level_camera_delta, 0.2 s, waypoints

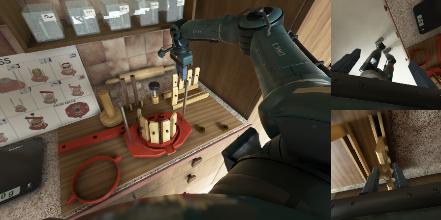R 78 395 639, 11 99 8, -47 -1 88, 30. L -377 166 -54, 0 100 0, 20 0 98, 110. Base. Head -38 45. Camera 1411, 0 70 71, 100 0 0

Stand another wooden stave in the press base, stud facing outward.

R500500500500501500470 L501500500 B501500500 E501499
